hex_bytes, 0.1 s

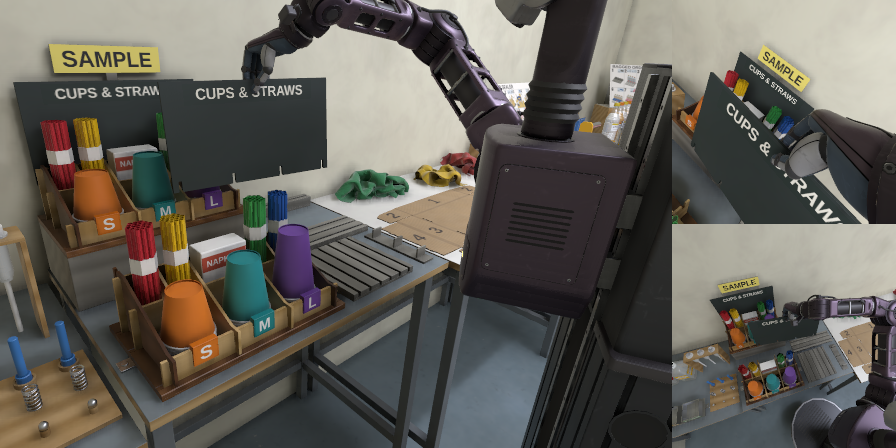R -151 85 838, -26 96 -7, -82 -18 55, 0, tips 15 34 103, 17 47 106, 2 41 105, -11 37 102, -23 40 92. Base. Camera 452, 2 39 92, 100 -5 0

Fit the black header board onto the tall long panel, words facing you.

90A7D688A80D80B808FFF800800800800800800800800800800800800800800800800800800
